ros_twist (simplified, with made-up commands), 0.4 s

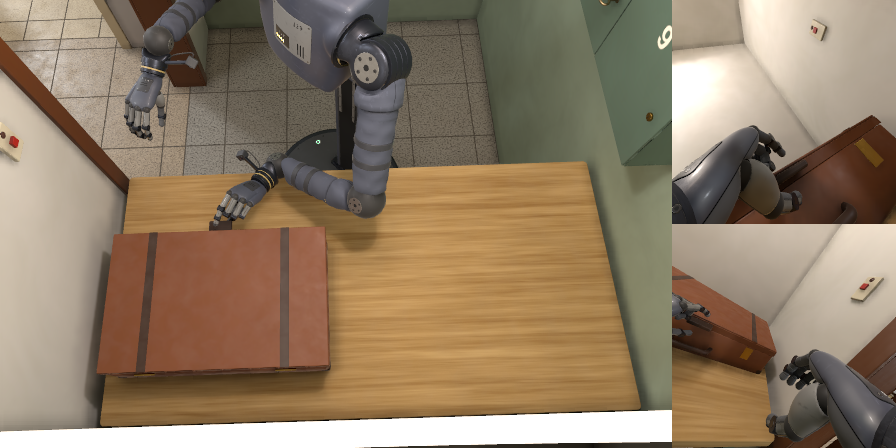R 464 -200 213, 36 23 -90, 82 39 42, 50, tips 15 14 124, 21 79 125, 4 79 125, -13 80 121, -28 82 109. L 501 94 132, 91 18 -38, -37 -7 -93, 35, tips 15 -12 124, 15 -82 126, 7 -43 74, -10 -40 66, -22 -40 59. Base. Camera 619 666 1402, -24 -26 -94, -71 71 -2

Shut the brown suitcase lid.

right_twist: {linear: {x: 0.000, y: 0.000, z: 0.000}, angular: {x: 0.00, y: 0.00, z: 0.00}}
right_gripper: {position: 0.050}
right_thumb: {thumb_x: 0.000, thumb_y: 0.000, thumb_z: 0.000}
right_index: {index_x: 0.000, index_y: 0.000, index_z: 0.000}
right_middle: {middle_x: 0.000, middle_y: 0.000, middle_z: 0.000}
right_ring: {ring_x: 0.000, ring_y: 0.000, ring_z: 0.000}
right_little: {little_x: 0.000, little_y: 0.000, little_z: 0.000}
left_twist: {linear: {x: -0.057, y: -0.014, z: 0.003}, angular: {x: 0.00, y: 0.00, z: 0.00}}
left_gripper: {position: 0.047}
left_thumb: {thumb_x: 0.000, thumb_y: 0.000, thumb_z: 0.000}
left_index: {index_x: 0.000, index_y: 0.000, index_z: 0.000}
left_middle: {middle_x: 0.000, middle_y: 0.000, middle_z: 0.000}
left_ring: {ring_x: 0.000, ring_y: 0.000, ring_z: 0.000}
left_little: {little_x: 0.002, little_y: 0.003, little_z: 0.002}
cmd_vel: {linear: {x: 0.000, y: 0.000}, angular: {z: 0.000}}
